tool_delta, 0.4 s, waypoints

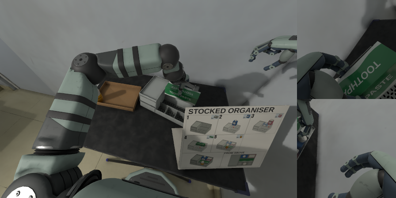R 394 233 348, -2 97 26, -61 -21 76, 40, tips 12 13 105, 20 66 106, 6 65 105, -8 34 55. L 166 407 382, 13 99 -3, -52 4 -86, 45, tips 13 -9 104, 20 -66 105, 6 -66 105, -8 -35 47. Base. Head 13 51. Camera 1323, 0 78 62, 100 0 0

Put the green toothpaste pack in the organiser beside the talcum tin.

R501502500500500500501t500500500i500501500m500500500r500500500 L496506531515500501485t500486498i499507499m500508499r500500500 B500500500
